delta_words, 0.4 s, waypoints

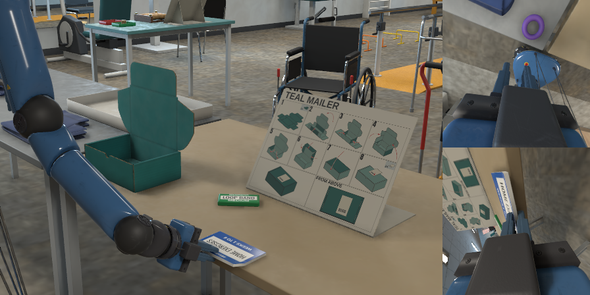R -24 625 1169, 63 49 60, -35 87 -34, 9. L -648 473 1838, 2 100 6, 80 2 -60, 26. Base. Camera 639, 0 31 95, 100 0 0

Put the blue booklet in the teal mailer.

R left 1 tipnear 1 tipleft 1 close 9 L right 1 tipaway 0 B500500500
